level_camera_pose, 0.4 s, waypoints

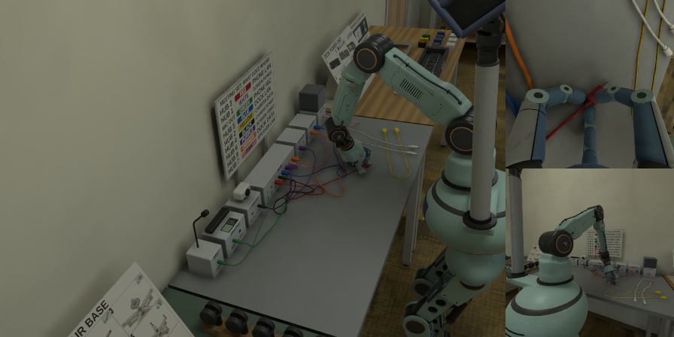R 331 1171 1725, 45 86 25, 80 -26 -55, 17, tips 0 -16 132, 14 9 133, -14 9 133. Base. Camera 1977, -5 55 83, 100 9 0
R583793681545586525580474445017t500500500i500500500m500500500 B500500500

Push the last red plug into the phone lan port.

R583794681545585526580473446010t500506500i498499500m503498500
